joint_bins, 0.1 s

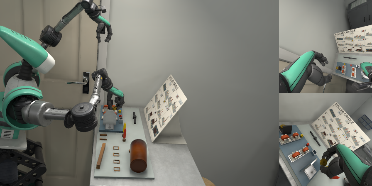R joints 112 48 -79 115 71 -86 61, 528 -105 1006, 0 0 -100, 99 10 0, 20, tips 15 27 124, 24 63 126, 6 62 125, -10 43 56, -22 41 51. L joints 160 2 -93 44 96 -115 60, 483 32 1345, 0 0 -100, -91 -42 0, 37, tips 15 -21 124, 24 -73 125, 6 -73 125, -10 -40 66, -22 -39 59. Torso joints 168. Base. Camera 31 -1465 1648, 40 85 -35, 92 -39 10

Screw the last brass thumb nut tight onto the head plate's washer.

125 130 124 135 122 126 139 14 128 128 128 128 128 128 128 128 128 128 128 128 128 128 128 128 128 128 128 128 128 128 99 128 128 128 128 128 128 128 128 128 128 128 128 128 128 128 128 128 128 128
